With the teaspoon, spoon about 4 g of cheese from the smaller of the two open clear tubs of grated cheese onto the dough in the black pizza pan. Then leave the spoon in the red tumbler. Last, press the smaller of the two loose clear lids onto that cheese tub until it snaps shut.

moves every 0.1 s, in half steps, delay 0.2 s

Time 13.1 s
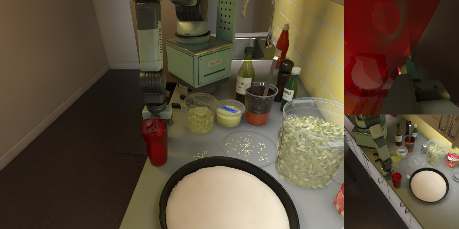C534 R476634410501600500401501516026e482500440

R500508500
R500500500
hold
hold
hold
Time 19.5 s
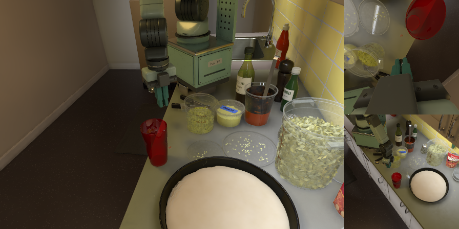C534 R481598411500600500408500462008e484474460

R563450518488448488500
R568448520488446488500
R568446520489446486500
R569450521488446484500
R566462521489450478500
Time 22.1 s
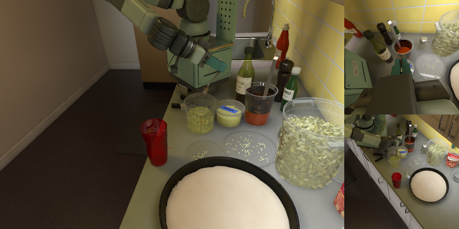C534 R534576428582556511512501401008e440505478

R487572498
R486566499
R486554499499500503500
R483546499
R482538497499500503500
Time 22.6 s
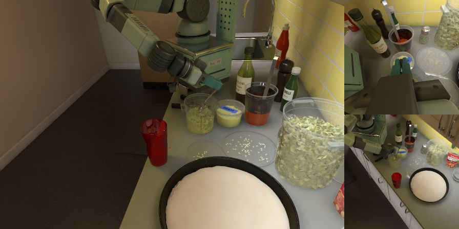C534 R531594428582556511513501401008e437517473

R482536497
R483534499499500503500
R486528499500500504500
R489522497500500507500
R497510499499500510500
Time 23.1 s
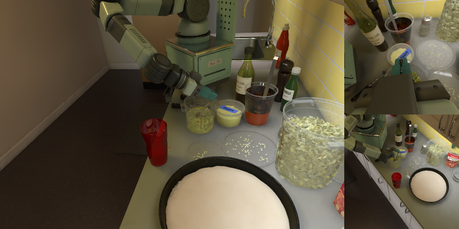C534 R527604427581558511514500401009e436523472

R505498501497500514500
R508490502497500518500
R510490501497500518500
R509490499499500517500
R508490502499500517500
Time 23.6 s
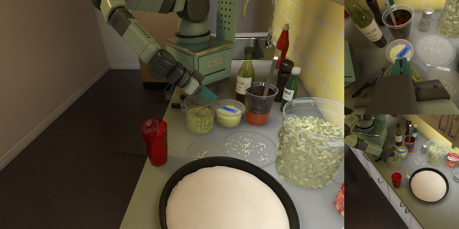C534 R527605428574567510513500401009e440517470

R508486502498500515500
R508482502498500513500
R510470501499500510500
R512462500
R514458501499500505500
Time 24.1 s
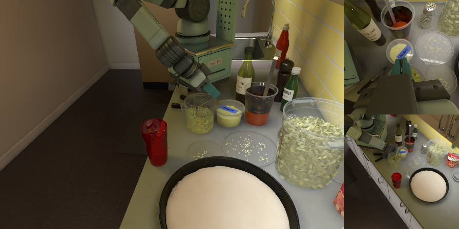C534 R529602428565575509513500401008e448503466

R515464502499500510500
R520476502498500520500
R524488502497500530500
R522496498496500535500
R522500489496500535500
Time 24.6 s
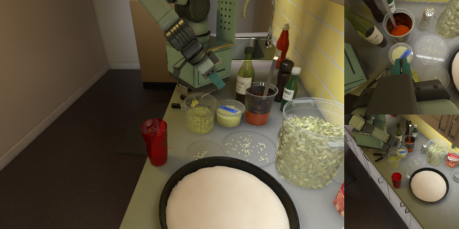C534 R533593428556583508513501401008e456490466

R519506463496504528500
R521510434498510520500
R520516399499514510500
R520520375499518503500
R519520362499520498500
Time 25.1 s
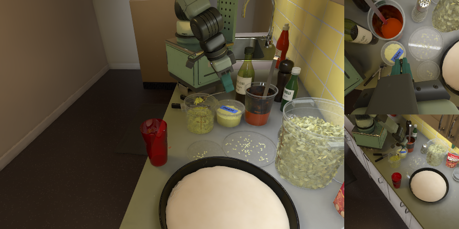C534 R539594419534594504509501400008e481477458

R519518362498522497500e528560438
R514514365499526491500
R509510368501532486500
R499506374499536479500
R494500382499538475500
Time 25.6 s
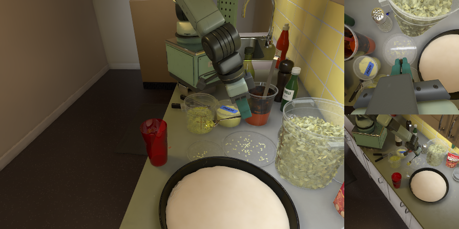C534 R544598384537593497489502401008e489492442

R487498391498536471500
R483496395496534467500
R480492414493526462500
R472488428490518457500
R467484445485510453500
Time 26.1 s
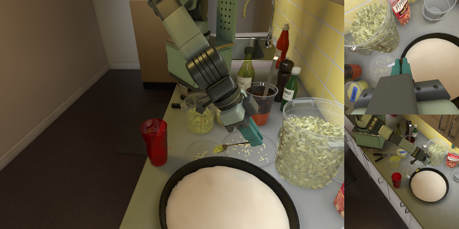C534 R542598358553583485463507407008e484511434

R463482459482504450500
R457480472478502445500
R453478480477500444500
R448480487477500444500
R449484493479500447500
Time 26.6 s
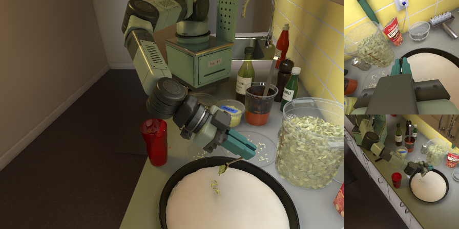C534 R533594344583547470460513409008e469536436

R457490498486502457500
R474494499491500473500
R487498498494500487500
R497500499
hold
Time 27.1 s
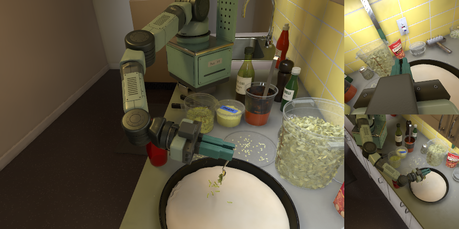C534 R522591343593510465464514408008e465559441

hold
hold
R506488513500494504500
R514472531499488510500
R525446560496480521500
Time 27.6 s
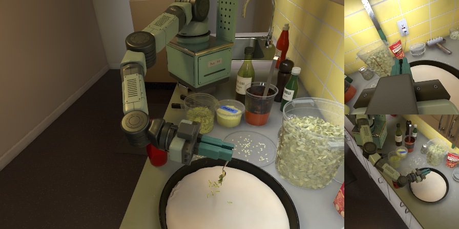C534 R522591343593510466464514408008e466560441

R532430588496472528500
R533424609496466533500
R532434618496464533500
R526454627496468528500
R520470637497474525500
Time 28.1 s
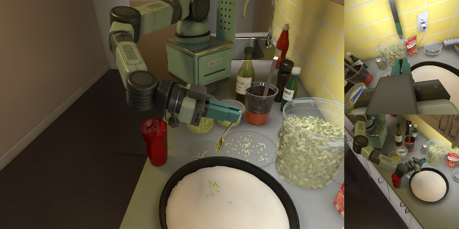C534 R529576362595529485483506402008e455540447

R515490643496478521500
R511504645499480517500
R507512646499482514500
R505512647498484515500
R506510632498486513500
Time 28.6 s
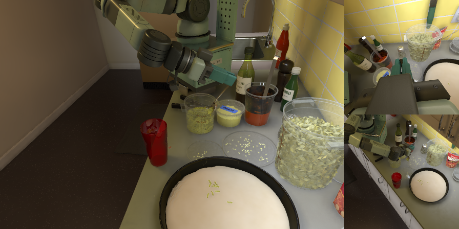C534 R533572398588547503502501400008e445518461

R506508614500488512500
R503506585499490510500
R502504553499492505500
R501502525
hold
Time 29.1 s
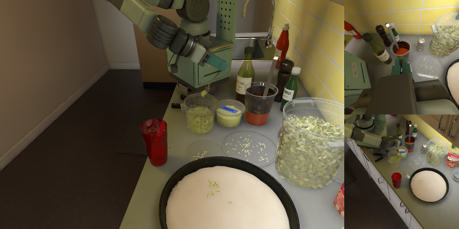C534 R534574426582556510512500401008e440505477

hold
hold
hold
hold
R499510498
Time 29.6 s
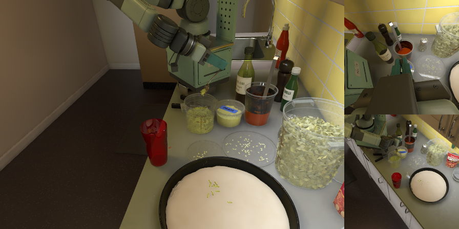C534 R534574428582556511513500401008e440505478

R497524499
R495544499
R493558500
R490570499502500499500
R488570500
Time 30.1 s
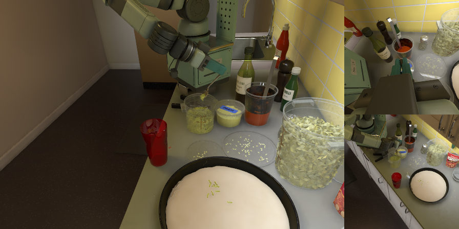C534 R534581428582556511514500401008e439508477

R487566498
R486556499
R483544499
R480536498498500501500
R480532498
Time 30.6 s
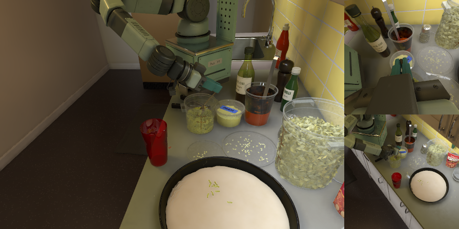C534 R531597428583555512514501401008e437520473

R482532497
R482530497499500503500
R486526499499500505500
R496512500499500510500
R504500500499500514500
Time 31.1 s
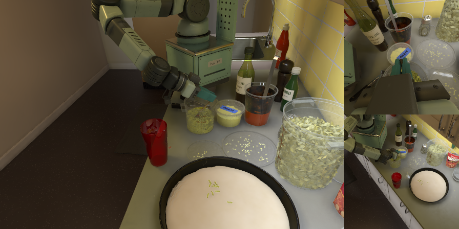C534 R526605427582556511514500401009e435526473

R510492501497500518500
R510490501497500518500
R507490500497500518500
R507490500499500517500
R508490502499500517500
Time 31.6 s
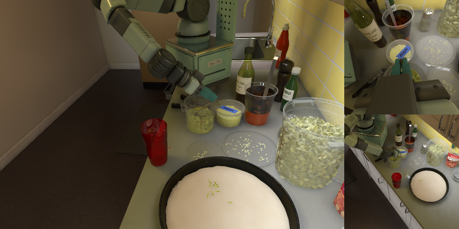C534 R527604427574567510513500401008e440517470

R510486501498500515500
R510476501498500513500
R510468501498500508500
R511460503499500505500
R515458502500500507500
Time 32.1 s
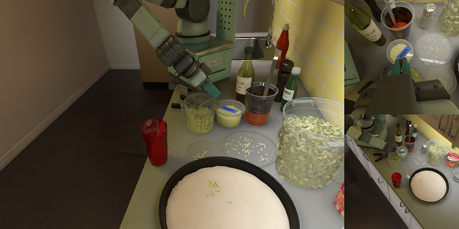C534 R529600428564576509513500401008e448503466

R517468501499500514500
R522480501498500524500
R522492501496500533500
R521498496494500536500
R517504478496500533500
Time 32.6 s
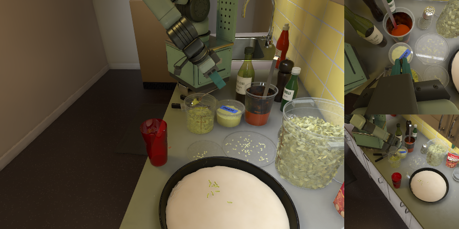C534 R534592428553584508513501401008e458489466

R511506453497502525500
R504512418498506515500
R498516393498508508500
R497520376499508503500
R495520369499510498500
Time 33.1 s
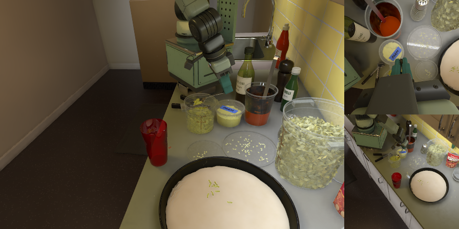C534 R537594416534594504510501401008e480478457

R495518365497512495500
R492514364497516490500
R490510364493522485500
R486504366492528479500
R482500366489532474500
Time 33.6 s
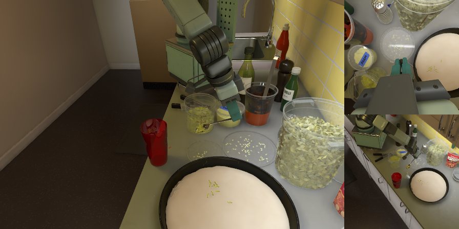C534 R536598383538593500500500400008e482495443

R478496375487534468500
R472492393485528464500
R465490411485522460500
R461486435482512455500
R455482453479506450500
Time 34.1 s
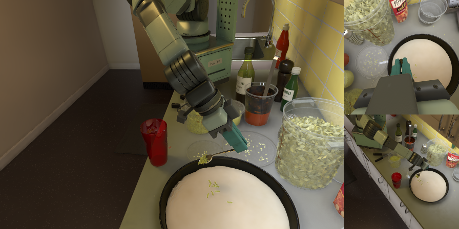C534 R531598352557579480474494404008e477517435

R451474469477504446500
R448468480476502445500
R443462490476500442500
R439462500475500440500
R436466506475500440500
